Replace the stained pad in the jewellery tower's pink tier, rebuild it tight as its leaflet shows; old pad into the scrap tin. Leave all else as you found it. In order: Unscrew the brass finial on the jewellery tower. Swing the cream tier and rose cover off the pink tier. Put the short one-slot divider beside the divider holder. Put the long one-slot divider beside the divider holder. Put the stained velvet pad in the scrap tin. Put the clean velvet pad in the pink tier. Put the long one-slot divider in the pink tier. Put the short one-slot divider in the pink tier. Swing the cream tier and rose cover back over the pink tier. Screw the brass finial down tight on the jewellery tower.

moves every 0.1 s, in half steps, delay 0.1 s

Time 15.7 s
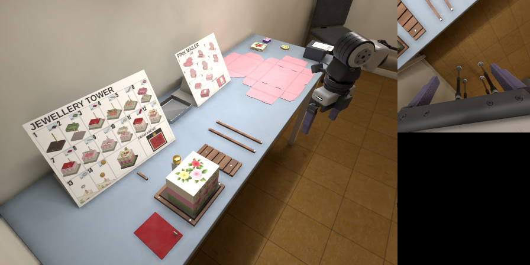C543 R586622387500600501587500550110e671594395

hold
B502502500
B505507500
B511514500
B517521500
B522528500
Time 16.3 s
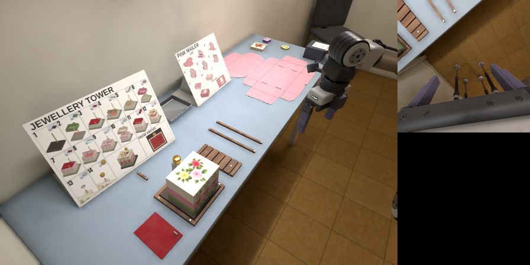C543 R581622388499600501587500550110e668594395

B526533500
B530537500
B532540500
B534542500
B534543501
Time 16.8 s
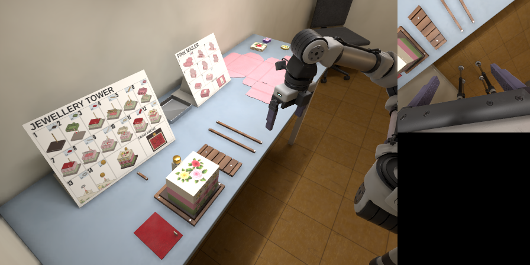C543 R558622392500600501587500550110e646594399

B534542501
B532540500
B529536500
B525532500
B521527500
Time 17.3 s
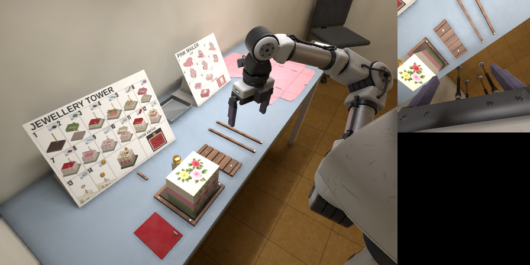C543 R532622396500600501587500550110e619594403

B516520500
B511513500
B505506500
hold
hold
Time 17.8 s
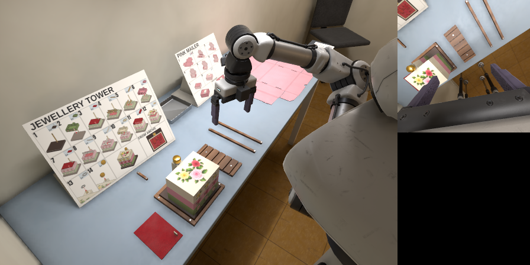C543 R522622397500600501587500550110e607594405

hold
hold
R485504491500510500460
R466510477500520500460
R439516461500536500460
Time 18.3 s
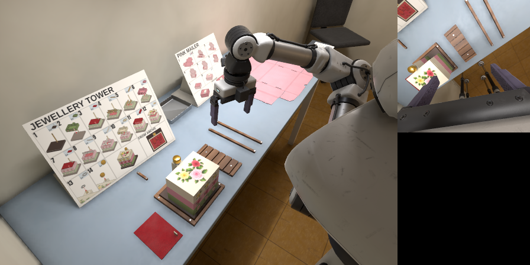C543 R520622396500600501589500546110e607593404

R420522450500548500460e427458511
R402526438500560500460e393486534
R391530432500566500472e366510546
R387532429498566500500e357516539
R395530432500564500500e364516524
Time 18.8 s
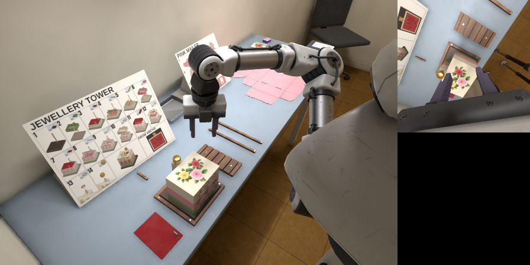C543 R497629381500600501600500499051e585588410

R412528443500554500500e387514511
R433528457500542502500e418504500
R460528475500524502500
R481526489500512502500
R494516498
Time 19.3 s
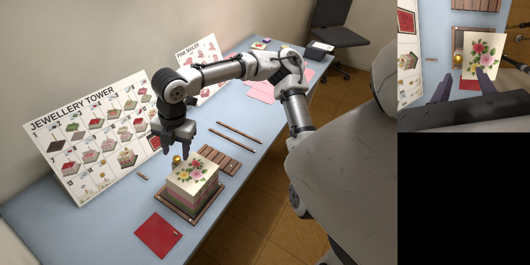C543 R480636370500600500593500463051e559589412

hold
R500500500
hold
R500502502
R501510514
R502520524
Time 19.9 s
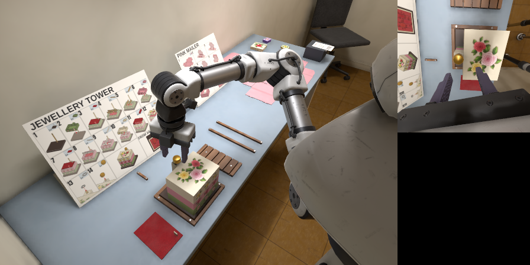C543 R479638369500600500593500462051e559590413

R502534530
R500546526
R501544516
R502534506
R500518500500502500500
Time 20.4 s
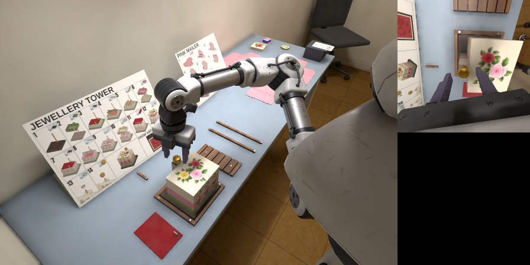C543 R480647376500600500593500462051e561595415

hold
R500500500
R500500500500500500460
R500500500500500500460
R500500500500500500460
hold
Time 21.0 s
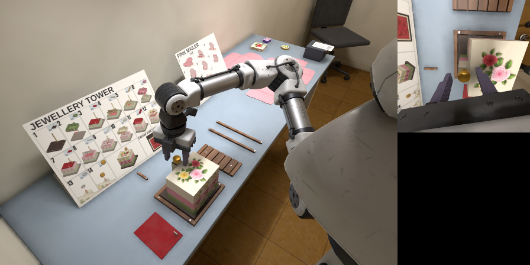C543 R480649376500600500592500461049e561596416

R500500500500500500460
R500500500500500500472
hold
hold
R500500502500486500500
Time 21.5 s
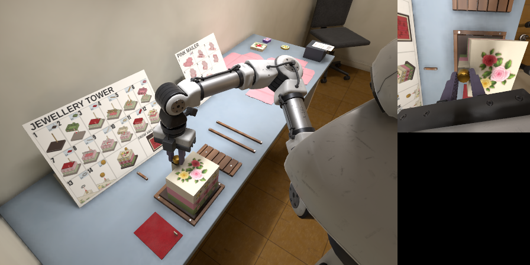C543 R480649376500600500592500462024e561596416

R500500502500468500500
R500500500500446500500e494518506
R500500500500426500500
R500500500500410500500
R498500500500400502500e489540511
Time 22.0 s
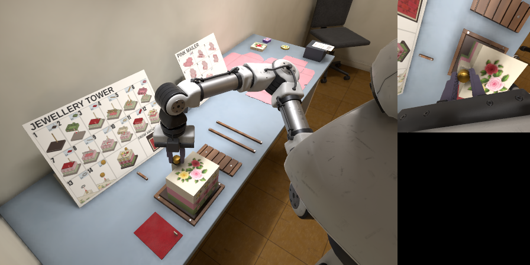C543 R480649376500600500600500503024e560600417

R498500500498396502500
R498500500498394502500e496516504
R498500500498394502500e502500500
R498500500500394502500e502500500
R498500500498394502500e502494498
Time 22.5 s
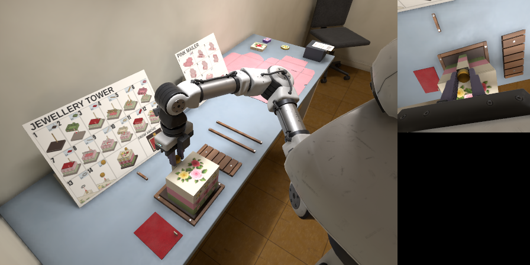C543 R480649376500600500557500582024e558606419

R498500500498394502500
R498500500498396502500e504492498
R500500500498396502500e504500500
R500500500498394502500e500508502
R500500500498394502500e500502500
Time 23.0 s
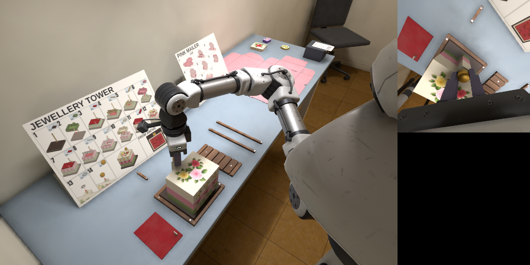C543 R480649376500600500468500595024e558606418

R500500500498394500500e498502500
R500500500498398500500e502492498
R500498500498408500500e502498500
R500500500500422500500
R500500500500444500500e496510502
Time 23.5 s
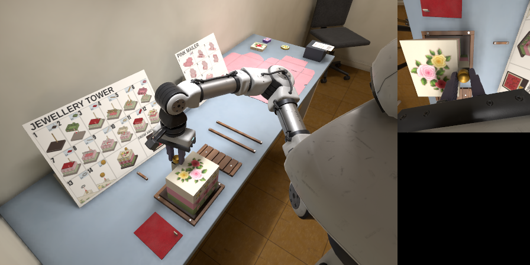C543 R480649376500600500407500536024e558606418

R500500500500464500500e502492498
R500500500500482500500
hold
hold
R500500500498500500536
hold
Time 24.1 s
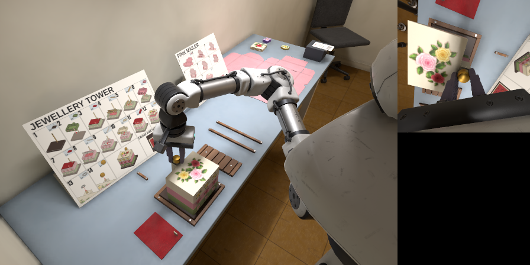C543 R480649376500600500401500513024e558606419

R500500500500500500500
hold
hold
hold
hold
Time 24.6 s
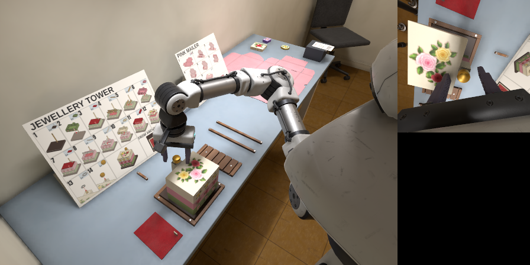C543 R480649376500600500401500513060e558607419

hold
R500500500500512500540
R500500500500528500540
R500500500500548500540e508478495
R502498500500560500540
R508496507500556500531
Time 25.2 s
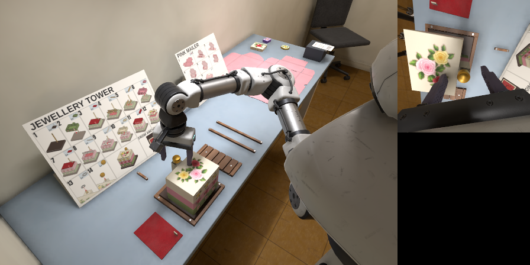C543 R480649376500600500405500531079e559605418

R517496515500544500500
R532494523500526500500e544490499
R547490520e556490498
R556488496e554494498
R558492470
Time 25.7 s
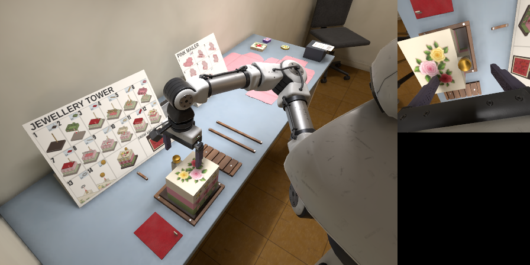C543 R486647379500600500420500560110e568601417

R551500464
R538510469
R521528484
R506540494
R500542500e502514504
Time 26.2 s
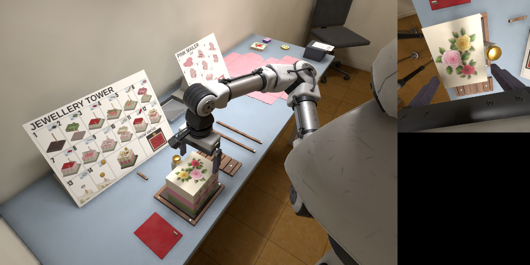C543 R497649373500600500420500560110e576602417

R500534498500500500489
R500520498
R500506500
hold
hold
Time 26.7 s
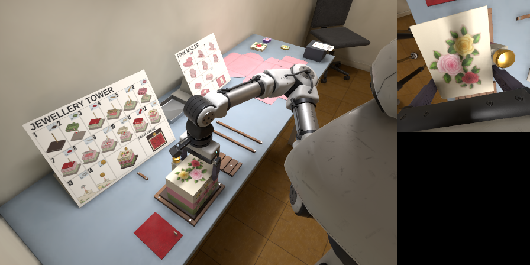C543 R497656373500600500420500560104e576604418

hold
R500500500500502500493
R500500500500502500504
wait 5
R500498502
hold
R498498498500504500500
R496498494500512500500
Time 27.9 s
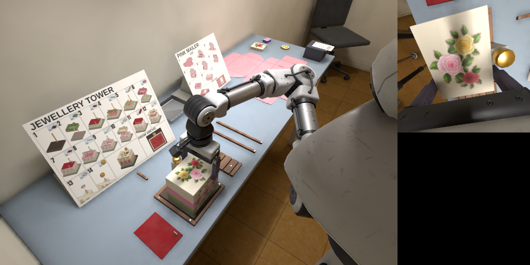C543 R497656373500600500420500560104e576604418

R495498486500524500500
R494498479500534500500
R488498473500548500500e481466491
R482498469500558500500e473464490
R478498468500564500500e458490497
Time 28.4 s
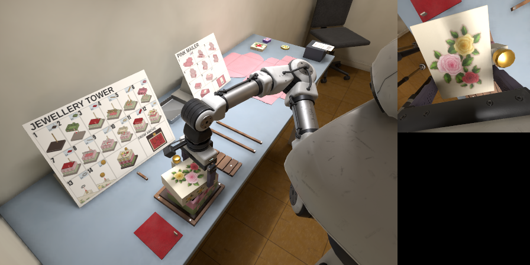C543 R496656368500600500441500581104e573600417

R474498470500566500500e454500501
R470498474500566500500e448512502
R466500475500566500500e450502498
R463500479502566500500e454488493
R461498483502566500500e450500494
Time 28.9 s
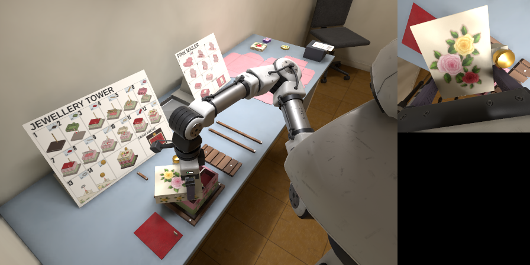C543 R488656360501600499495501600104e561599417

R461500489500566500500e456504495
R458498493500566500500e461494491
R458498499502564500500e460506495
R458500503502566500500e462508495
R459500507502564500500e473492492
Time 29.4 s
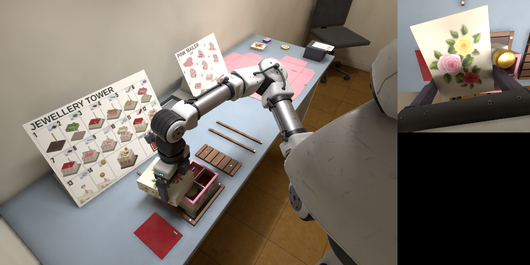C543 R478656358501600499552500585104e550599415

R461498511502564500500e476498494
R463498517500564500500e478516500
R464498521502564500500
R468500526502564500500
R470498528502564500500
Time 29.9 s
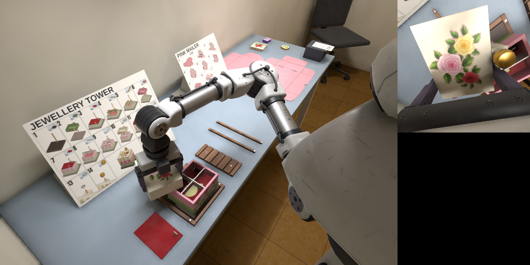C543 R469656362500600499591500542104e543600414

R474498530502564500500e494504500
R478498530502560500500e496514504
R484498529502552500500e496510502
R488498523500542500500e502498500
R493498516500528500500
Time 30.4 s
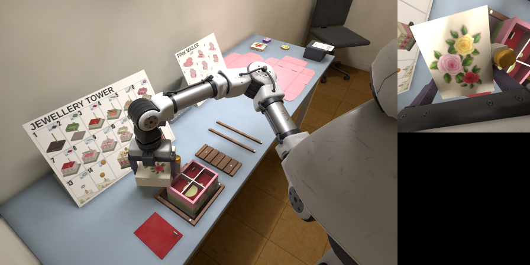C543 R463656369500600499599500490104e542601414

R497498510502516500500
hold
R500498502500502500500
hold
hold
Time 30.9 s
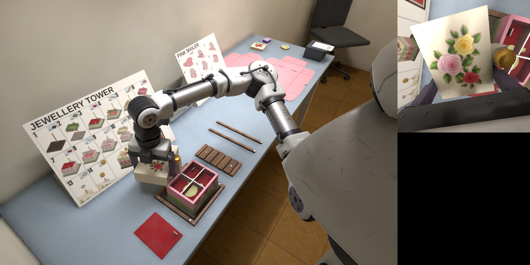C543 R462656371499600499598501479104e543600414

hold
R500498500502498498510
hold
R500498500500500500500
hold
hold
